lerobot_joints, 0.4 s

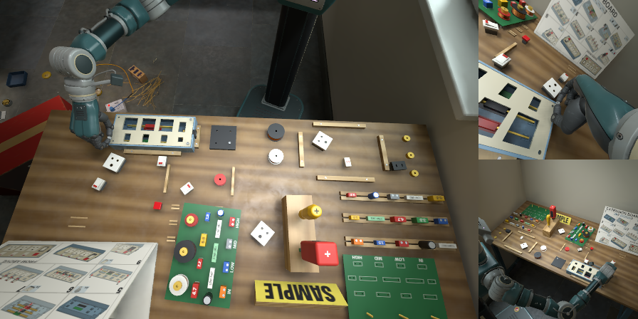R joints 51 49 -34 67 69 -61 -17, 678 -366 54, 6 4 -100, 95 30 7, 0, tips 18 35 106, 19 55 109, 6 44 70, -10 41 63, -22 40 57. Torso joints 644. Base. Camera 776 104 667, -30 -12 -95, -39 92 1
{"j1.pos": 51.3, "j2.pos": 48.8, "j3.pos": -34.2, "j4.pos": 67.1, "j5.pos": 69.3, "j6.pos": -61.3, "j7.pos": -16.7, "grip.pos": 0, "thumb_x.pos": 17.9, "thumb_y.pos": 34.7, "thumb_z.pos": 105.8, "index_x.pos": 18.6, "index_y.pos": 55.3, "index_z.pos": 108.5, "middle_x.pos": 6.3, "middle_y.pos": 43.9, "middle_z.pos": 70.4, "ring_x.pos": -10.1, "ring_y.pos": 40.9, "ring_z.pos": 62.6, "little_x.pos": -21.8, "little_y.pos": 39.6, "little_z.pos": 56.7, "t1.pos": 644.3, "forward.pos": 0.0, "left.pos": 0.0, "turn_left.pos": 0.0}

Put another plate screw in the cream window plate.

{"j1.pos": 52.0, "j2.pos": 47.2, "j3.pos": -32.6, "j4.pos": 61.4, "j5.pos": 74.5, "j6.pos": -63.6, "j7.pos": -19.9, "grip.pos": 0, "thumb_x.pos": 18.3, "thumb_y.pos": 36.3, "thumb_z.pos": 105.4, "index_x.pos": 18.7, "index_y.pos": 53.8, "index_z.pos": 107.8, "middle_x.pos": 6.3, "middle_y.pos": 43.9, "middle_z.pos": 71.4, "ring_x.pos": -10.1, "ring_y.pos": 40.9, "ring_z.pos": 63.6, "little_x.pos": -21.0, "little_y.pos": 39.5, "little_z.pos": 56.5, "t1.pos": 644.3, "forward.pos": 0.1, "left.pos": -0.2, "turn_left.pos": 0.0}
